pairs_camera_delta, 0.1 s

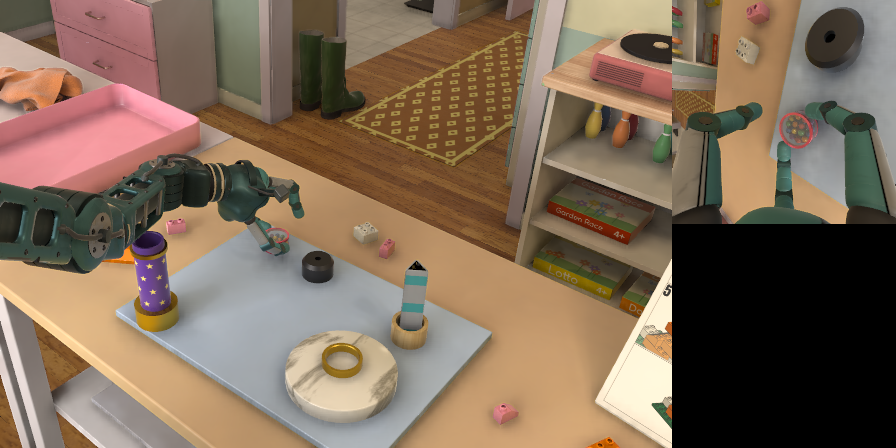R -93 7 1260, 50 49 71, -70 72 0, 58, tips 0 -38 152, 32 18 153, -32 18 153. Camera 1519, 3 -83 -56

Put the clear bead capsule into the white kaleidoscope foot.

position x=+0 y=+1 z=+0 rotation rx=+0.1 ry=+0.0 rz=+0.0 grip=-9 thumb thumb_x=+0 thumb_y=+4 thumb_z=-1 index index_x=-4 index_y=-3 index_z=-1 middle middle_x=+4 middle_y=-3 middle_z=-1
